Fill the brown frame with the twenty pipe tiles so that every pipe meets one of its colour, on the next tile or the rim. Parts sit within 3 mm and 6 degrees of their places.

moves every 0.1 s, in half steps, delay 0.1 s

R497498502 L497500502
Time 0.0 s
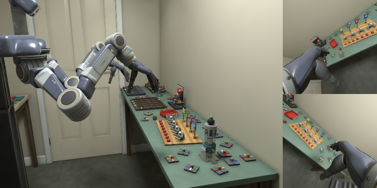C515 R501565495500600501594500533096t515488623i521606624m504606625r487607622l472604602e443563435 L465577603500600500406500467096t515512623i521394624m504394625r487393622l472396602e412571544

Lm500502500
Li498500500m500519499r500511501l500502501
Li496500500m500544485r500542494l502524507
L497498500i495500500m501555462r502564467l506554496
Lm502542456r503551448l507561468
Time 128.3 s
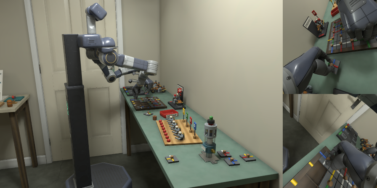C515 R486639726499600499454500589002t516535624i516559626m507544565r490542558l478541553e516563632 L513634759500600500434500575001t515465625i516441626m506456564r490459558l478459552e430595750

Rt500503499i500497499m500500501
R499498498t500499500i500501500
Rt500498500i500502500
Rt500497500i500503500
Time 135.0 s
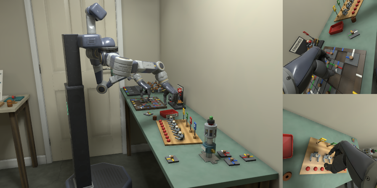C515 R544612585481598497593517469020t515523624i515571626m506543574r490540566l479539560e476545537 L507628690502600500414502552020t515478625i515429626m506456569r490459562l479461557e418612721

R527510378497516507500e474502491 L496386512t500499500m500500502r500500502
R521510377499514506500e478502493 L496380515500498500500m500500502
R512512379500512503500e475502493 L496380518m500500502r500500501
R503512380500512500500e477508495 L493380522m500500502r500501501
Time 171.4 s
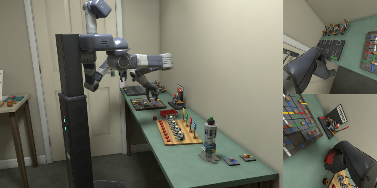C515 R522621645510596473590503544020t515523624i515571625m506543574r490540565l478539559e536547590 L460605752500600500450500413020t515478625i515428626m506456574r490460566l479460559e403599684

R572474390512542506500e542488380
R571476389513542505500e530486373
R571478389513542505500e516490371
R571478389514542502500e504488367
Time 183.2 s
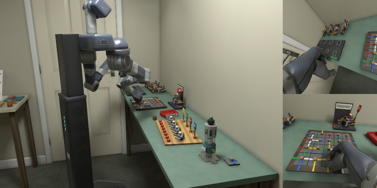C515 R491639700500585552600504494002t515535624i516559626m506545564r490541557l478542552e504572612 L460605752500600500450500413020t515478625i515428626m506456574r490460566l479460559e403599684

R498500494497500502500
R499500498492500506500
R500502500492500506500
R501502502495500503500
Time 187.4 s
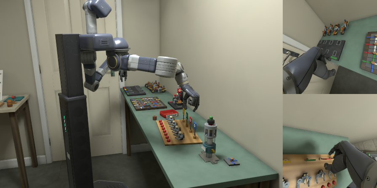C515 R571611559482598493588513453020t515523624i515571626m506544574r490540566l478539560e527542503 L460604751500600500450500413020t515478625i515428626m506456574r490460566l479460559e403599684

R555514395489508505500e482496481
R551518395489508505500e489496488
R548522395489506508500e494504495
R547528393489506508500e495512496
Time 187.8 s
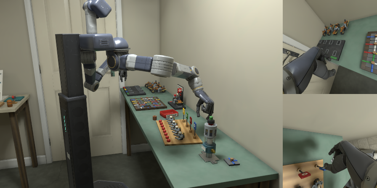C515 R583615535476596486584513447020t515523624i515571626m506544574r490540566l478539560e523540498 L460605751500600500450500413020t515478625i515428626m506456574r490460566l479460559e403599684

R545534387487508506500e502516503
R542540382487506506500e509520509
R537540383487506506500e511524512
R534540385487506506500
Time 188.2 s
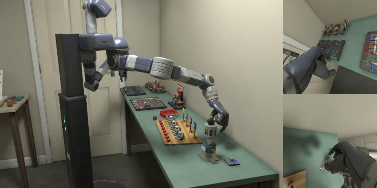C515 R593622509468593479580514442020t515523624i515571626m506544574r490540566l478539560e523544498 L460605751500600500450500413020t515478625i515428626m506456574r490460566l479460559e403599683

R526540391489504508500
R517532410491504504500
R510524431492502503500
R506518454494500502500
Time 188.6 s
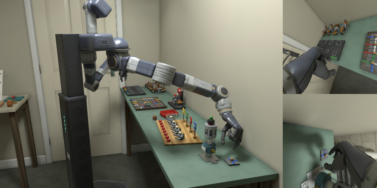C515 R599630485462589474576514437020t515523624i515571626m506544574r490540566l478539560e526551502 L460604751500600500450500413020t515478625i515428626m506456574r490460566l479460559e403599683

R503512473496500501500
R501504487
hold
hold
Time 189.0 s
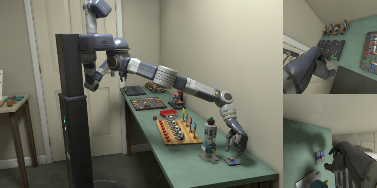C515 R600633478460587471576513436020t515523624i515571626m506544574r490540566l478539560e527554504 L460604751500600500450500413020t515478625i515428626m506456574r490460566l479460559e403599683

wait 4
R498500501
hold
R498498501
hold
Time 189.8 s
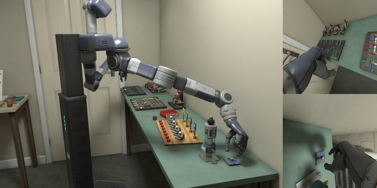C515 R600634478461587471576513436020t515523624i515571626m506544574r490540566l478539560e527554505 L460604751500600500450500413020t515478625i515428626m506456574r490460566l479460559e403599683

hold
R497514500t500505500i500494500
R496530498
R494532499t500505500i500494500
R497526500t500504500i500494500
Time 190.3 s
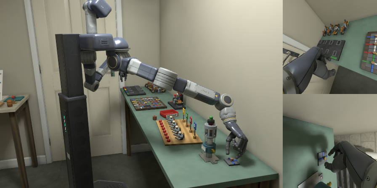C515 R600638478461587471576513436013t515527624i515566626m506544574r490540566l478539560e528556506 L460604751500600500450500413020t515478625i515428626m506456574r490460566l479460559e403599683

R498516501t500504500i500494500e508506511
R498508501t500504500i501494500
Rt500504500i501494500
Rt500504500i501494500
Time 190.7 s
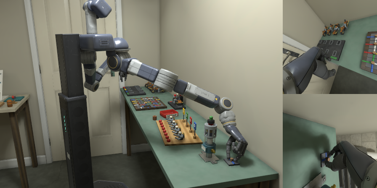C515 R600641478461587471576513436005t515531624i516560626m506544574r490540566l478539560e528558508 L460604751500600500450500413020t515478625i515428626m506456574r490460566l479460559e403599684

Rt500501500i500498500
R497500500t500505499i501494498m500500499r500500499l501500499
R497492500t500508498i501492497m500500497r500500497l501500497
R497482500t500507498i501493498
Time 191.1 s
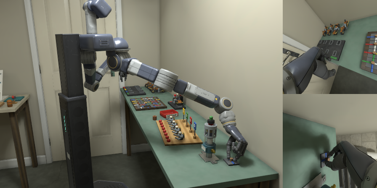C515 R600641478461587471576513436004t515532625i516557626m506544574r490540565l479539559e528558508 L460604751500600500450500413020t515478625i515428626m506456574r490460566l479460559e403599684

R497466500i501495498m500500497r500500497
R497460500m500500497r500501497l500501498
R497472500m500500497
Rt501505499
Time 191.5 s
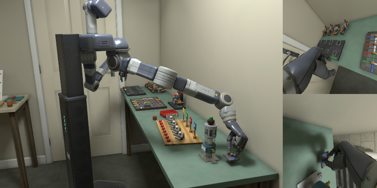C515 R600635478461587471576513436003t515533624i516558626m507544570r490540561l479540556e527555505 L460604751500600500450500413020t515478625i515428626m506456574r490460566l479460559e403599684

hold
hold
R499494508500496500500
R498488518500492500500
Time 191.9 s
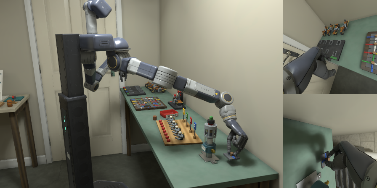C515 R600634478461587471576513437003t515533625i516557626m507544569r490541561l479540555e527554505 L460604751500600500450500413020t515478625i515428626m506456574r490460566l479460559e403599684

R501480529500490500500
R502474538500486500500t502506499i500494499
R499466557500476500500e491466484
R494460578502468499500e488460479
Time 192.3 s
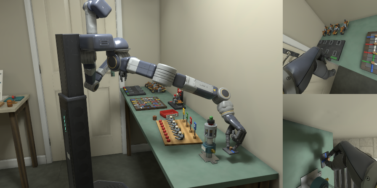C515 R601630485464587467582513445003t515533625i516558626m507544569r490541561l479540555e526551503 L460604751500600500450500413020t515478625i515428626m506456574r490460566l479460559e403599684

R483452598500460497500e484454477
R471450611499452498500e482454478
R458450618500448500500e482456481 Le500500500
R451454621500448500500e481456484
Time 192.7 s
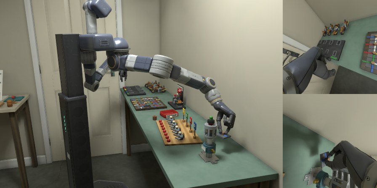C515 R598620507478587457596512475003t515533625i516558626m507544568r490541561l479540555e522541497 L460604751500600500450500413020t515478625i515428626m506456574r490460566l479460559e403599684

R446458617500448500500t501507498i501493498m500500499e486464490
R445462613500450500500r500501499l500500499e492470496
R445468605500454500500t501508497i501492497m500500498r500501498e498478501
R444476598503456500500t501508497i501491497m500500498l500501498e502482506
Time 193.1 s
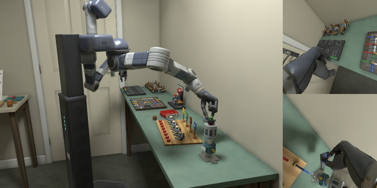C515 R587611533497587451598511514003t515533625i516558626m507544568r490541560l479540555e519533495 L460604751500600500450500413020t515478625i515428626m506456574r490460566l479460559e403599684

R442484598503456500500m500500498r499501498e507486510
R438486600502454499500m500500498e513490511
R434490603500452500500t501506499i501494498m500500499e521498519
R430496606500452500500t501505499m500500501r500500501e528504526
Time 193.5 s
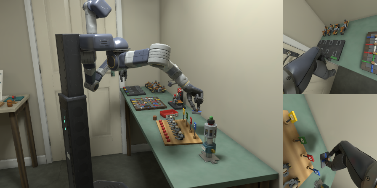C515 R575607555515587454588510547003t515533624i516557626m507544565r490542558l478541553e520529496 L460604751500600500450500413020t515478625i515428626m506456574r490460566l479460559e403599684

R432498605502452499500t501506499l501499501e532506531
R432500605502452499500i501495499m500500502r500499502e538510539
R432506602502452499500e540518543
R434508601503452500500e541516552
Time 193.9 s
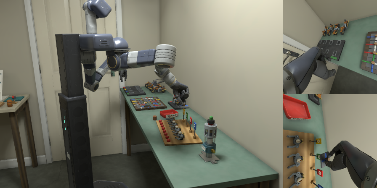C515 R560607579532587462565509576003t516533625i516558626m507544567r490541560l479540554e527531503 L460605751500600500450500413020t515478625i515428626m506456574r490460566l479460559e403599684

R436510599503454500500e543520560
R439514597502454499500e542524566
R440520602502452499500e540528574
R439522604502450499500e537526584
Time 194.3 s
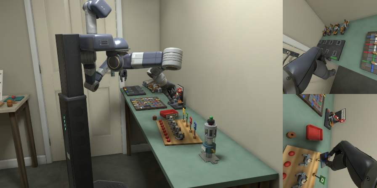C515 R547610602543587477534508594003t516533625i516558626m507544567r490541560l479540554e537535516 L460605751500600500450500413020t515478625i515428626m506456574r490460566l479460559e403599684

R437524606501450502500e532522587
R439524607503450500500e525522588
R439526607503450500500i501492497e520516591
R440526606503448500500t501506498e513508594
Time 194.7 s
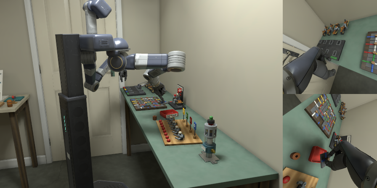C515 R534616627549587496496508600003t516533625i516558626m507544567r490541560l479540554e544540536 L460605751500600500450500413020t515478625i515428626m506456574r490460566l479460559e403599684

R441528608503448500500t501508498i501491497m500500499r500501499e504508600
R443532606503448500500m500500498r500501498l500501499e498502602
R443536606503448500500e490492607
R446540604501448502500m500500498l500501499
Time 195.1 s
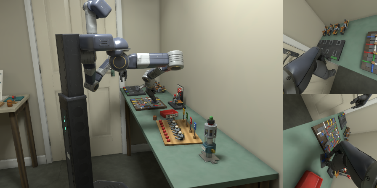C515 R521623652546587515457507590003t516533625i516557626m507544566r490542559l478541554e546542558 L460605751500600500450500413020t515478625i515428626m506456574r490460566l479460559e403599684

R453542592501454502500r500500499l500500499
R461540577504462502500
R473534556504470502500
R485526538503478500500
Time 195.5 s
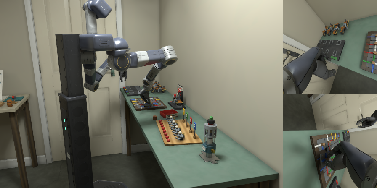C515 R510633673538588530430506571003t516533625i516557626m507545565r490542558l478541552e539537584 L460605752500600500450500413020t515478625i515428626m506456574r490460566l479460559e403599684

R494512519
R498502504t501507498i501493498
R499498496500500500500t501505498i501495498m500500501r500500501l501500501
Rm500500502
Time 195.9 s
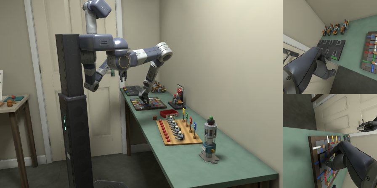C515 R509636677536587533425505566003t516533625i516557626m507545565r490542558l478541552e533533594 L460605752500600500450500413020t515478625i515428626m506456574r490460566l479460559e403599684

Rr500500502l501499502
Rm500499502
hold
R501500494
R500500493
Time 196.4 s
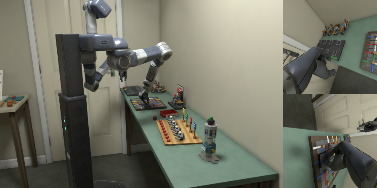C515 R509635677536587533425506566003t516533624i516557626m507544568r490542560l479540554e533532595 L460605752500600500450500413020t515478625i515428626m506456574r490460566l479460559e403599684

hold
hold
hold
R499500496503492500500
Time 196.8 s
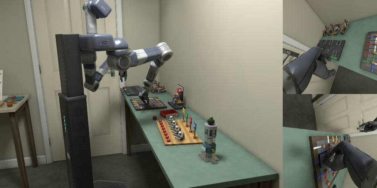C515 R509636676536587533425505566003t516533624i516557626m507544568r490542560l479540554e533533594 L460605752500600500450500413020t515478625i515428626m506456574r490460566l479460559e403599684

R499502496504486502500
R499506496505490507500
R499510496507496510500
R501510494506500508500
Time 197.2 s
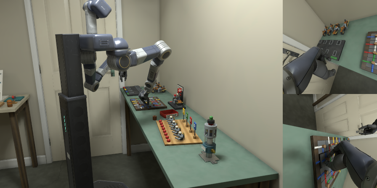C515 R508636676531587538421502561003t516533624i516557626m507544568r490542560l479540554e531531596 L460605752500600500450500413020t515478625i515428626m506456574r490460566l479460559e403599684

R501506494
R502502496
R504502495
R501502494499500496500
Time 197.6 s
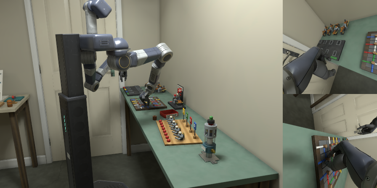C515 R509638676528587540421498561003t516533624i516557626m507544568r490542560l479540554e533534594 L460605751500600500450500413020t515478625i515428626m506456574r490460566l479460559e403599684

R498502497496500491500
R496502498494500492500
R494502499495500493500
hold
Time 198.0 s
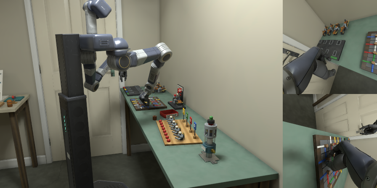C515 R509639676532587537420503561003t516533624i516558626m507544568r490542560l479540554e532533596 L460605752500600500450500413020t515478625i515428626m506456574r490460566l479460559e403599684

hold
hold
R499498498t500502500i500497499
R499496498t500499500i500499500
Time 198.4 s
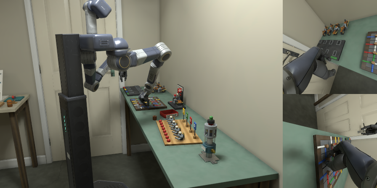C515 R509639676533587537421505561003t516533624i516558626m507544568r490542560l479540554e531533596 L460605752500600500450500413020t515478625i515428626m506456574r490460566l479460559e403599684

Rt500499500i500502500
Rt500498500i500503500
R499496496t500497500i499504500
R499492496t500492500i499510500m500500502r500499502l500500501
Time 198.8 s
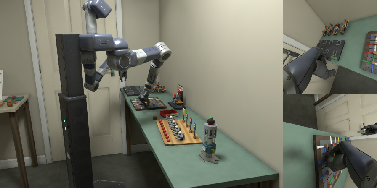C515 R509639676533587537421505561006t515531624i516560626m507544568r490542560l479540554e531532597 L460605752500600500450500413020t515478625i515428626m506456574r490460566l479460559e403599684

R499484498t500492500i499511500m500499503r500500502l500499502
R499476496m500499503r500500502l500499504
R501470492m499499503r500500502
R506464488m499500502r500500502
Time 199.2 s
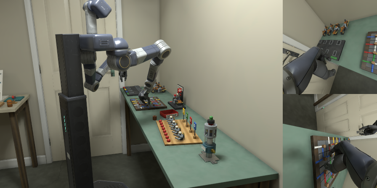C515 R509635676533587537421505561019t515523624i515571626m507543571r490542562l478539557e531529597 L460605752500600500450500413020t515478625i515428626m506456574r490460566l479460559e403599684

R511450480m500500502r500500502l500500502
R518438470m500501502r500500502
R533444447
R547458428r500499501e517452441
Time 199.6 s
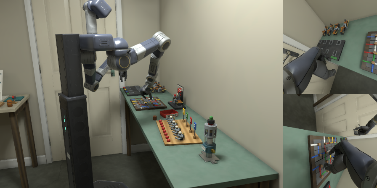C515 R512623671533587537420505560020t515522624i515572626m506543573r490541565l478539560e530517593 L460605752500600500450500413020t515478625i515428626m506456574r490460566l479460559e403599684

R551478427r500499501e525476435
R544494437e526494443
R531500454e520502456
R519500467e514504471
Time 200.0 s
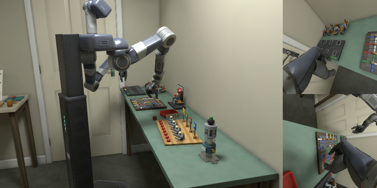C515 R523619656533587537421505561020t515522624i515572626m506543574r490540566l478539560e535511579 L460604751500600500450500413020t515478625i515428626m506456574r490460566l479460559e403599684

R509500481
hold
R499500498
hold
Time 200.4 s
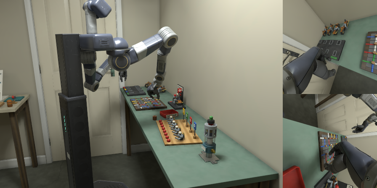C515 R524619654533587537420505560020t515522624i515572626m506543574r490540566l478539560e537511574 L460605752500600500450500413020t515478625i515428626m506456574r490460566l479460559e403599684

hold
hold
hold
hold
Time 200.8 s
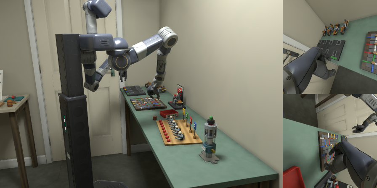C515 R524619654533587537420505560020t515522624i515572626m506543574r490540566l478539560e537511574 L460605752500600500450500413020t515478625i515428626m506456574r490460566l479460559e403599684

hold
hold
hold
hold
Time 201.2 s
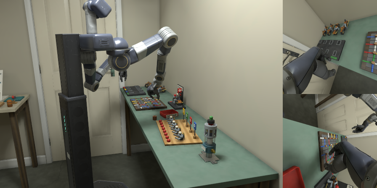C515 R524619654533587537421505560020t515522624i515572626m506543574r490540566l478539560e537511575 L460605752500600500450500413020t515478625i515428626m506456574r490460566l479460559e403599684

done
